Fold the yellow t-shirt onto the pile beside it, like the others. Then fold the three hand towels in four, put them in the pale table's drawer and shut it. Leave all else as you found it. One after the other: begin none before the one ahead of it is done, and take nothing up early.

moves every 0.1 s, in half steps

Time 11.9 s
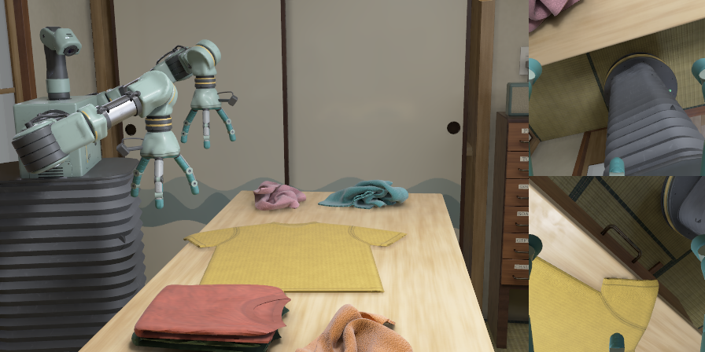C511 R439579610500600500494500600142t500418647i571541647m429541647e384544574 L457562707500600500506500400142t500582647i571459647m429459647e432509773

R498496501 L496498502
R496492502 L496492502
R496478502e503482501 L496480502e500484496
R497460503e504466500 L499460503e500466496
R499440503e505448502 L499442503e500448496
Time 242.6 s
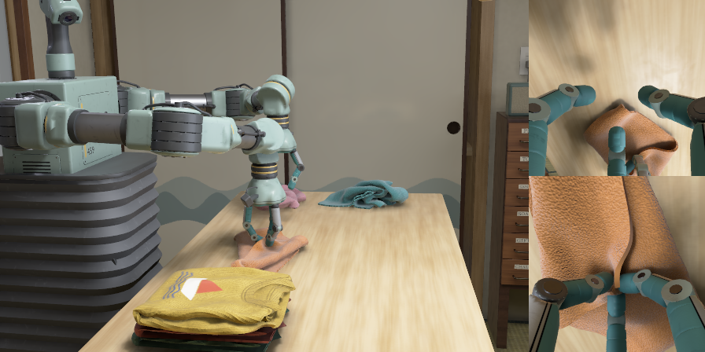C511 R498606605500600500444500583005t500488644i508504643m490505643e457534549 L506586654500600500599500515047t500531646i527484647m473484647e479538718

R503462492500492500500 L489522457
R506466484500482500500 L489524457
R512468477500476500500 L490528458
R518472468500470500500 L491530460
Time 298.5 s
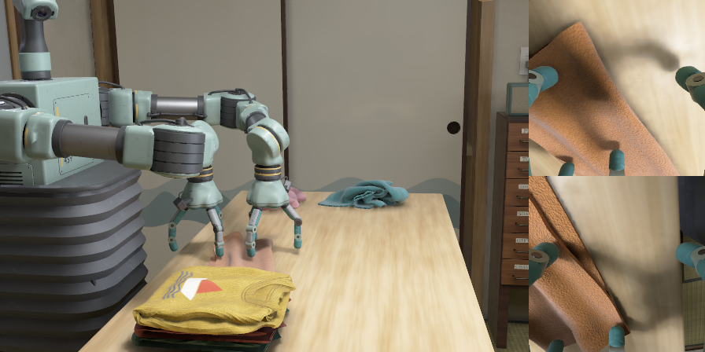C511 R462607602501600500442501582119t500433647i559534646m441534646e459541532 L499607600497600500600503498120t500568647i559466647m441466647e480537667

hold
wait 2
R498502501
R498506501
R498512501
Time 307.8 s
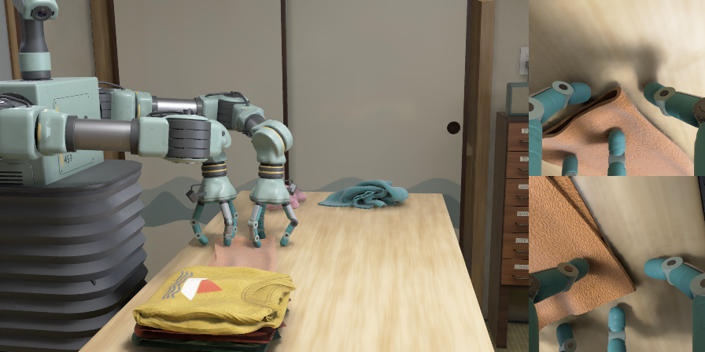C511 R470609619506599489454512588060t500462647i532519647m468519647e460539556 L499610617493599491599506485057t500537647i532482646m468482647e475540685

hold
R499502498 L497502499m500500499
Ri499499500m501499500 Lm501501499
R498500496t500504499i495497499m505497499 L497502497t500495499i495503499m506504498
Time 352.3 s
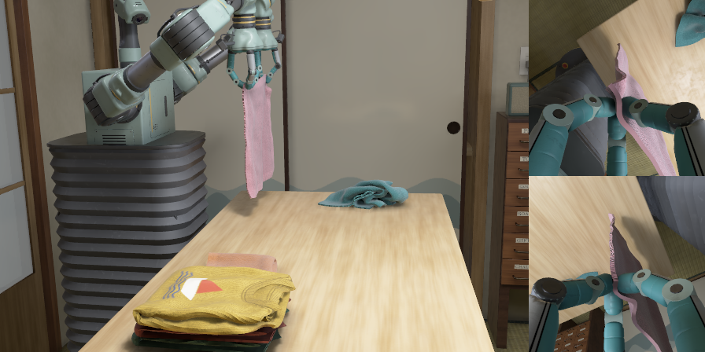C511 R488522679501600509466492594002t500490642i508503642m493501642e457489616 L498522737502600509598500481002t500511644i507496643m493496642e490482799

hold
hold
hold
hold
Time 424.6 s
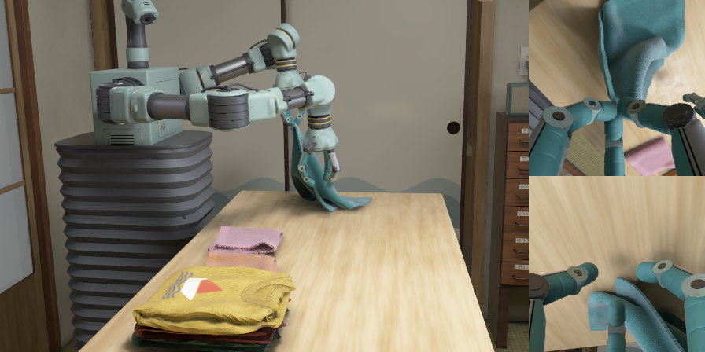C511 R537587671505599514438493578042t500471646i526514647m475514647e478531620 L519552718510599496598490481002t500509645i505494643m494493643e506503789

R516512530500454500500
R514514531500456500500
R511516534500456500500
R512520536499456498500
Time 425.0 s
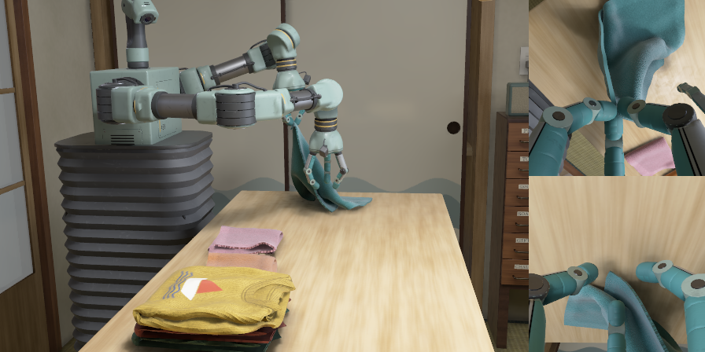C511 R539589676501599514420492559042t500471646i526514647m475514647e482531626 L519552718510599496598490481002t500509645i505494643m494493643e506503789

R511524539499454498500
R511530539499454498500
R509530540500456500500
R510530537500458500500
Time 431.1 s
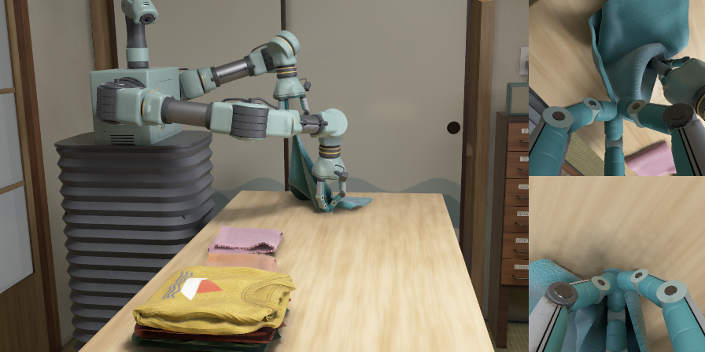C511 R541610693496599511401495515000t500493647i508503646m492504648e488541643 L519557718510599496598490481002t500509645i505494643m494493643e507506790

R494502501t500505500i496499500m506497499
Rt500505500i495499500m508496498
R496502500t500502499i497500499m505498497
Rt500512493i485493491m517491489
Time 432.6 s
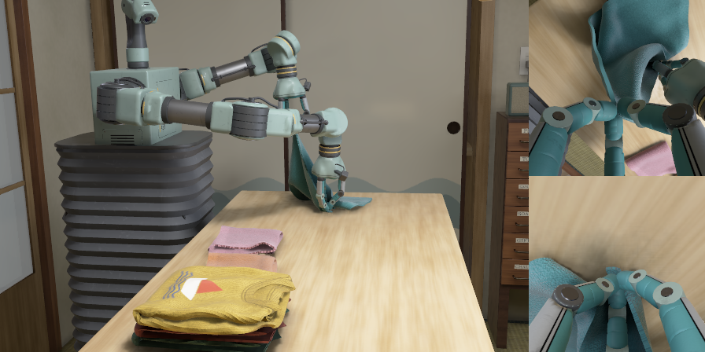C511 R541609693496599511401494515000t500496647i507503647m494504648e488541643 L519557718510599496598490481002t500509645i505494643m494493643e507506790

R496484502
R496482500
R497480499
R497482499
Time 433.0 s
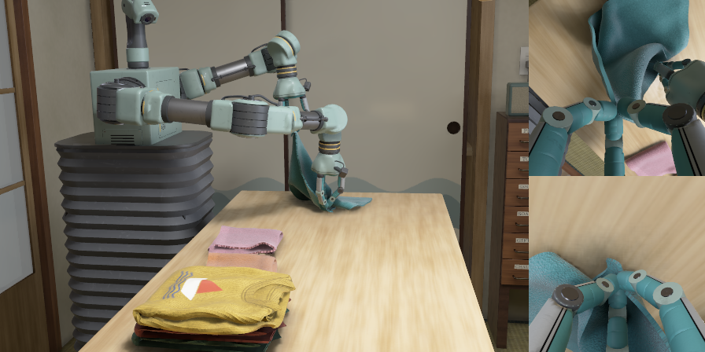C511 R541607693496599511401494515000t500496647i507503647m494504648e488539643 L519557718510599496598490481002t500509645i505494643m494493643e507506790

R497486499
R497490499
hold
hold
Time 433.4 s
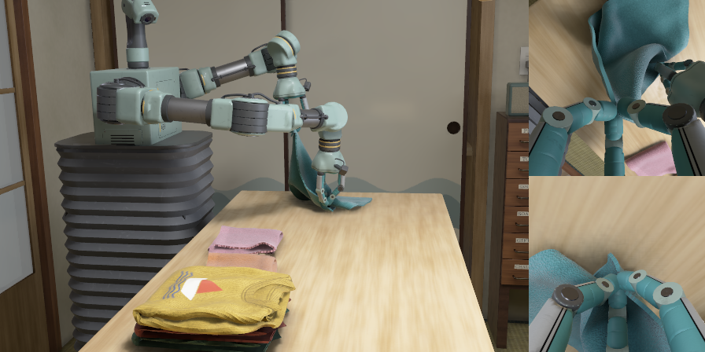C511 R541606693496599511401494515000t500496647i507503647m494504648e488538643 L519557718510599496598490481002t500509645i505494643m494493643e507506790

hold
Rt500524484i470484475
Rt500513490i480490484m521487482
Rt500491498i501502496m497501496
R499496498t500480500i517511499m483509498
R499496498497500499500t500477501i519514500m479512499
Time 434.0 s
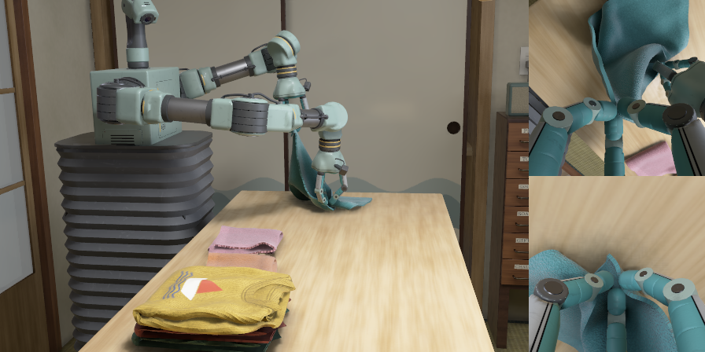C511 R541606693496599511401494515017t500483646i515508645m486508646e488538643 L519557718510599496598490481002t500509645i505494643m494493643e507506790

R498496496t500482501i517511502m482511501
R498496496i508505501m491505501
Ri502501501m498502501
R500496496
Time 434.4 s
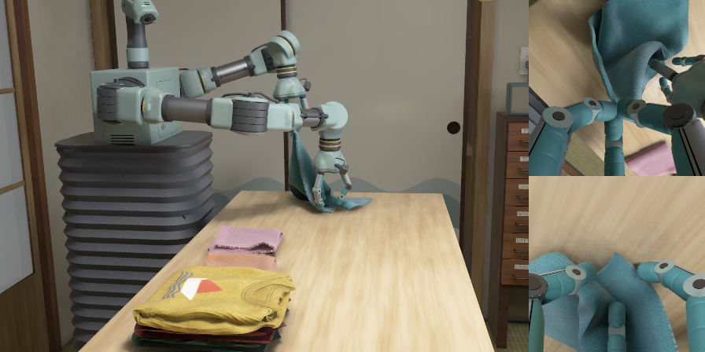C511 R541605692496599510401495515045t500470646i526515647m474515647e488538643 L519557718510599496598490481002t500509645i505494643m494493643e507506790

R500496496497500499500
hold
R499496498
R499496498
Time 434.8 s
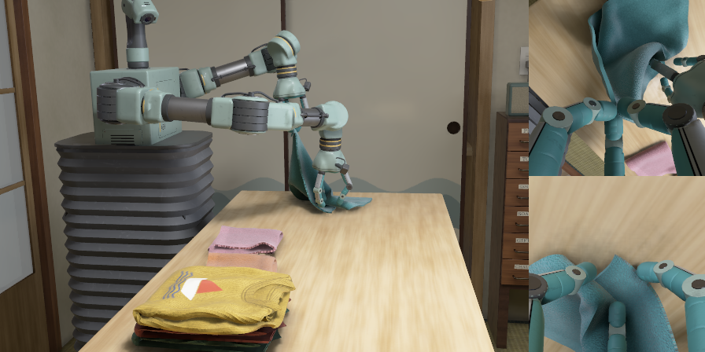C511 R542605691497600509401495515045t500470646i526515647m474516647e488538643 L519557718510599496598490481002t500509645i505494643m494493643e507506790

hold
R499496498499500498500
hold
hold
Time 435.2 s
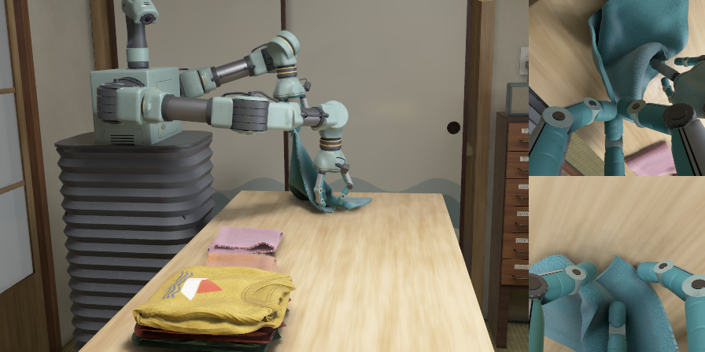C511 R542605691497600508401496515045t500470646i526515647m474516647e488537643 L519557718510599496598490481002t500509645i505494643m494493643e507506790

R497498499
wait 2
R495500494498492501500
R495504489499484503500
R494508487499480503500
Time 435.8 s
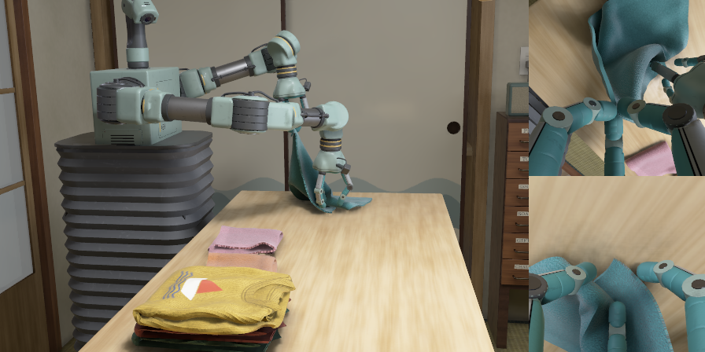C511 R542606690496600508401495510045t500470646i526515647m474516647e488537643 L519557718510599496598490481002t500509645i505494643m494493643e507506790

R496512491501480502500
R496516495500484500500
R497516497
R496510500499494498500
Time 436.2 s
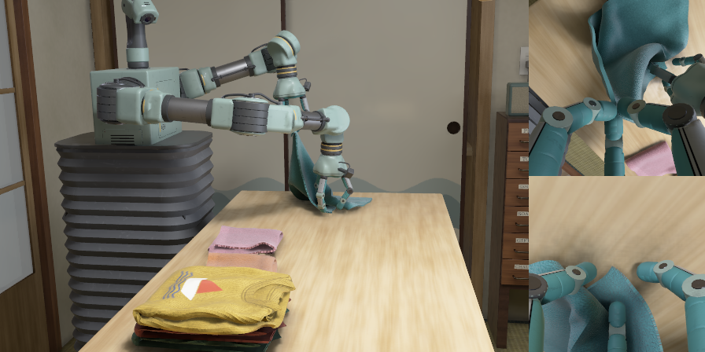C511 R542609689495600507400495502045t500470646i526515647m474516647e488538643 L519557718510599496598490481002t500509645i505494643m494493643e507506790

hold
hold
R497498499
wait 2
R498500501
R498506501502502499500
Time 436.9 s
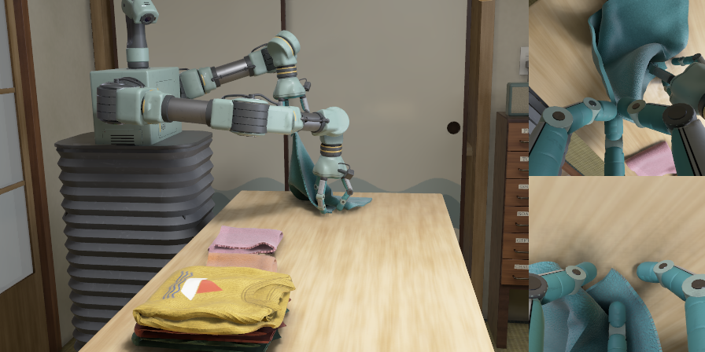C511 R542609689496600507400495501045t500470646i526515647m474516647e488539643 L519557718510599496598490481002t500509645i505494643m494493643e507506790

R496508502
hold
hold
R497498499
Rm500499499
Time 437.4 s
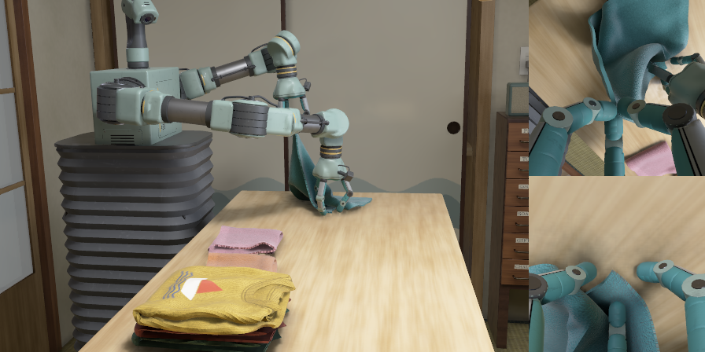C511 R542610689496600508400496502044t500470646i526515647m474515647e488540643 L519557718510599496598490481002t500509645i505494643m494493643e507506790

R497500499
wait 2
R496500502t500501500i498498499m501499500
R496500502503500501500t500506498i492495497m507496498
R495500504t500512496i485491494m514492494
R495500504t500519492i477487488m523487488
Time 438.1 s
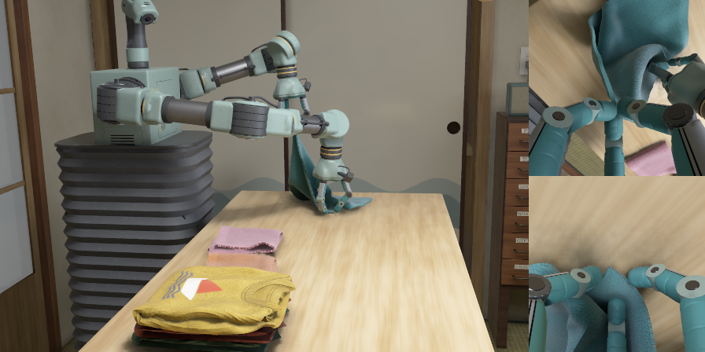C511 R542611690495600509400495502029t500476645i518511644m480511644e488540643 L519557718510599496598490481002t500509645i505494643m494493643e507506790

R495498504503500501500t500515494i482490491m519490491
Rt500513495i485491492m515491492
R495498504503500501500m513494494
R495498504503500501500t500504500i489496496m511496496
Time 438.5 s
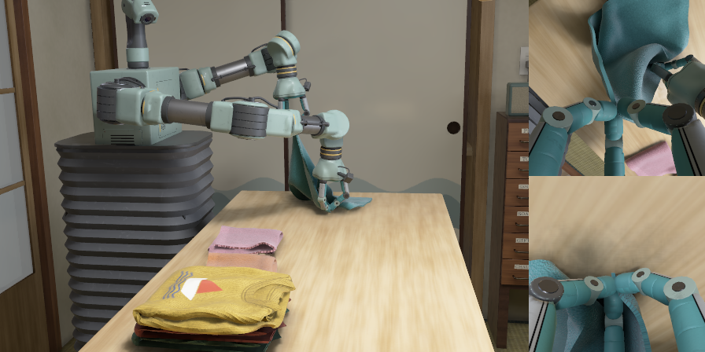C511 R541611690495599510400495502002t500491639i508501639m491502639e488541643 L519557718510599496598490481002t500509645i505494643m494493643e507506790

R494500505503500503500t500504500i488497496m512497496
R494500505t500504500i490498496m511498496
R494500505503500503500t500504500i490498497m511498497
R495500504505500502500t500501501i493500499m507500499
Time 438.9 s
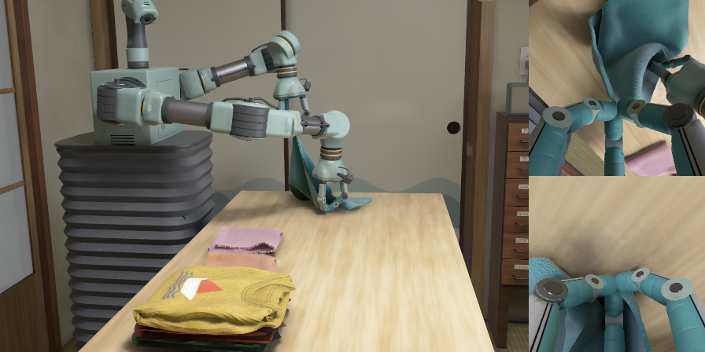C511 R541611691493599512400493501002t500492642i509502642m491502642e488541643 L519557718510599496598490481002t500509645i505494643m494493643e507506790

R495500502505500502500t500501501i492499498m508499498
R495502502505500502500
R495502502503500503500t500507497i485495492m515495492
R495502502t500514491i477490484m523490484
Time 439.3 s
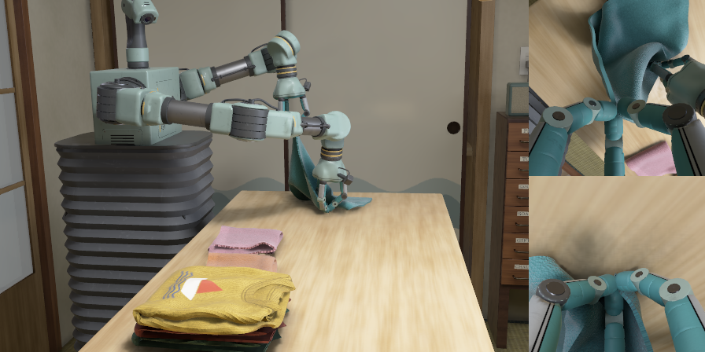C511 R541611692492599514400492501001t500492643i508502643m491502643e488542643 L519557718510599496598490481002t500509645i505494643m494493643e507506790

Rt500515491i477490483m523490483
Ri477490483m523490483
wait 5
R496496500 L496496502
R493490499503502501500 L496494502498502501500
R492480497503504501500 L497492503498504501500
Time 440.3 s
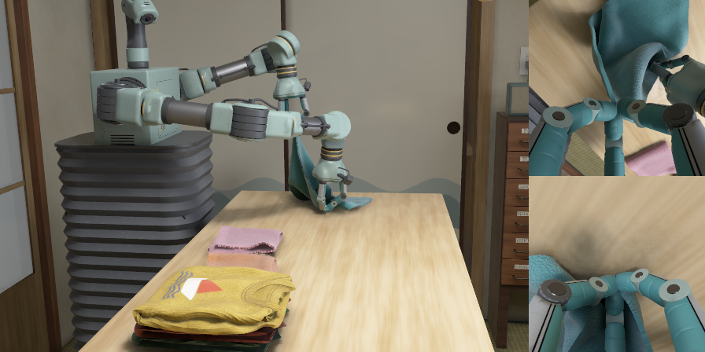C511 R540611692492599515400491501000t500493642i508502643m491502643e488542643 L519557718510599496598490481002t500509645i505494643m494493643e507506790

R491472495503506501500 L495490504497506499500
R493464494503508501500 L496488506497506499500
R492458493503510501500 L494486507496506500500
R490452492505512502500 L493484510496508500500
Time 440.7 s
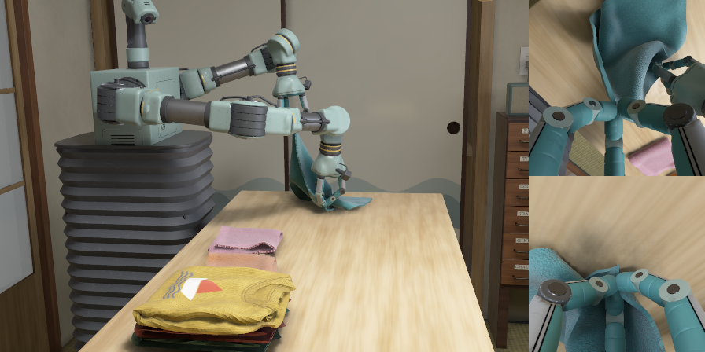C511 R540607691491598517401491505000t500493642i508502643m491502643e487539640 L519556719510599494597489478002t500509645i504494643m494493643e507506792

R487446491503516503500 L493482510496510500500
R483442486503522503500 L492478512496512500500
R478438481501528502500 L491474513496512502500
R471438476500532504500 L488470517496512502500
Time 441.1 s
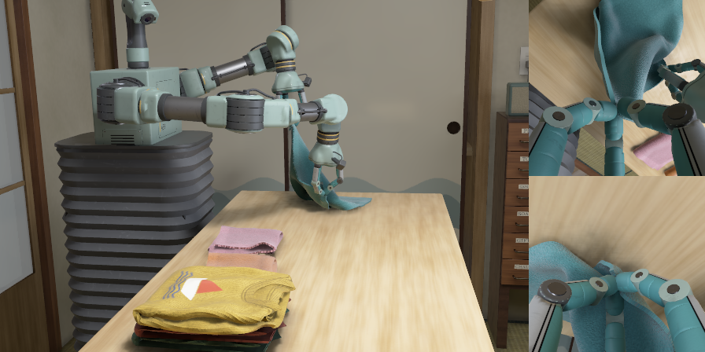C511 R537597689492598520402489516000t500493642i508502643m491503643e485535635 L518552721509599491595489472002t500509645i504494642m493493643e506505795

R468438473500534504500 L486468517496512502500
R466438469500534504500 L484466518496512502500
R464438468500534504500 L484466518496512502500
R462438469498534505500m523489483 L482466519496512502500
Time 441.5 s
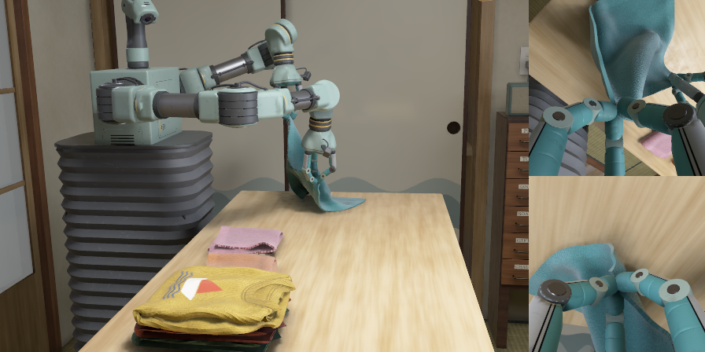C511 R532587684494598521407487535000t500493642i508502643m491503643e482530626 L516547724507599488594489466002t500509645i504494642m493493643e504503799

R459440468498536505500 L482466519496514502500
R459442468498536505500 L483466521496512502500
R460440470499536503500 L483466521496514502500
R459440472499534503500 L484466518496512502500
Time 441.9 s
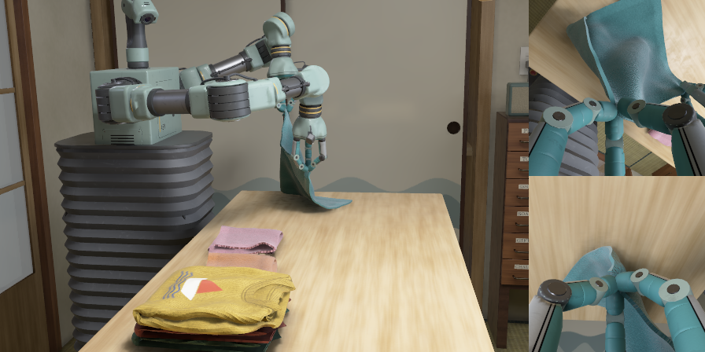C511 R526578679496598521417485553000t500493642i508502643m492503643e477526619 L514542727505599486591489460002t500509645i504494642m493493643e502500803

R459440477500534504500 L483466516496512502500
R460438481500534504500 L483468516496512502500
R462438484500532504500 L484470514496512502500
R462436489500530504500 L484472514496512502500
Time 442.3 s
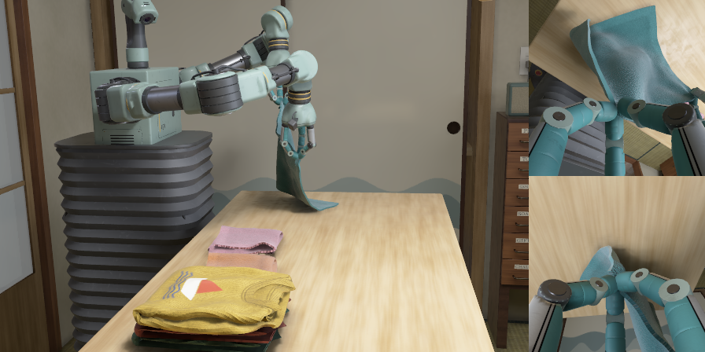C511 R520568676499598521429484569000t500493642i508502643m492503643e472521613 L511537729503599483588489454002t500509645i504494642m493493643e501498806

R462438493502530505500 L486470513496510502500
R463438495502528505500 L486472513496510502500
R463436495502528505500 L486472513496508502500
R461436496502528505500 L486474513496508502500
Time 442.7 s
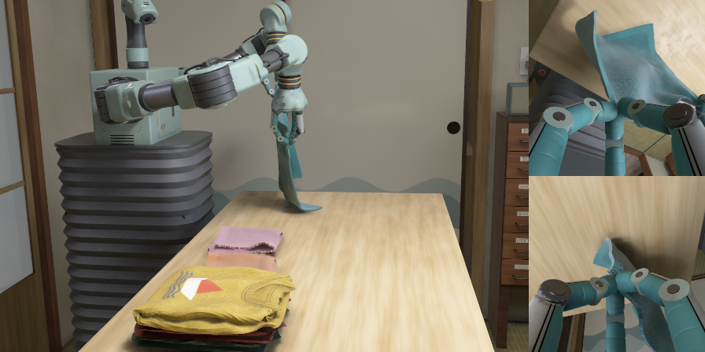C511 R514558674500597522442482579000t500493642i508502643m492503643e469517610 L509533731501598481585489449002t500509645i504494642m493493643e499497808

R459436497502528505500 L486474513498508501500
R459436497502528504500 L487474510497510499500
R459436497502528504500 L487474510497510499500
R460434498502528504500 L487474510496510500500
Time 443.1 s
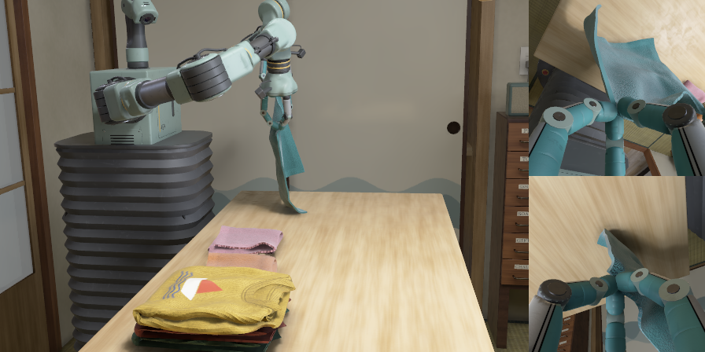C511 R508548674501597523456479587000t500493642i508502643m492503643e466512608 L507529733500598479582488445002t500509645i504494642m493493643e497495810

R458436499502528505500 L487474510496508502500
R459434501502528505500 L487474510496508502500
R458436499502528505500 L487474510496508502500
R458436499502528505500 L487474510498510501500
